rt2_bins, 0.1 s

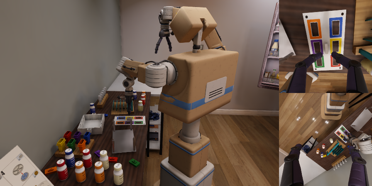R 380 -137 513, 2 0 -100, 0 100 0, 126, tips 0 -74 146, 0 74 147. L 460 123 68, -1 0 -100, 76 -65 -1, 23, tips 0 24 145, 0 -15 145. Base. Camera -544 837 683, 73 -59 -35, -63 -78 -1

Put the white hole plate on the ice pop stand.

0 128 128 128 128 128 128 0 128 128 128 128 128 128 128 127 126 128 128 128 247 128 121 126 128 137 125 128 128 128
